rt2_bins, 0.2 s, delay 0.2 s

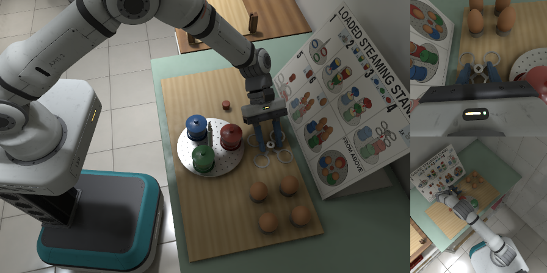R 693 49 31, 26 -70 -66, -94 -35 -1, 38. Camera 581 -386 770, -8 52 -85, 100 9 -4

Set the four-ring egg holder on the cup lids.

0 128 128 128 128 128 128 224
